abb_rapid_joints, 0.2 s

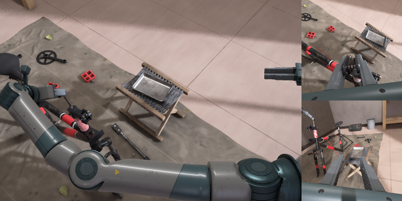R joints 25 23 -13 101 -94 66 -28, 649 -87 586, 33 91 -26, 85 -41 -33, 45. L joints 62 81 -48 46 114 -79 -39, 554 813 686, 59 -29 -75, -10 -95 29, 28. Torso joints 343. Camera -166 537 1596, 58 -7 -81, -11 -99 1
T_ROB_R: MoveAbsJ [25.1,23.1,-12.9,100.8,-94.2,66.4,-28.3], vmax, fine, tool0;
T_ROB_R: g_MoveTo 44.8;
T_ROB_L: MoveAbsJ [62.1,81.5,-47.8,46.1,114.0,-79.1,-38.9], vmax, fine, tool0;
T_ROB_L: g_MoveTo 28.2;
Set_torso [343.1];

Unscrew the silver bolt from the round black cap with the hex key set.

T_ROB_R: MoveAbsJ [25.1,23.1,-13.0,100.8,-94.2,66.4,-28.2], vmax, fine, tool0;
T_ROB_L: MoveAbsJ [56.9,89.1,-50.3,66.3,105.6,-65.0,-11.4], vmax, fine, tool0;
T_ROB_L: g_MoveTo 0.0;
